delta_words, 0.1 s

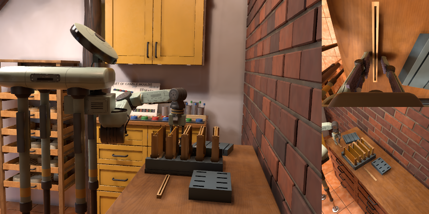R 88 387 1677, 0 100 0, 98 0 -17, 30. Base. Camera 411, 0 12 99, 100 -2 0

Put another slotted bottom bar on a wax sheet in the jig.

R down 5 tipaway 0 B500500500
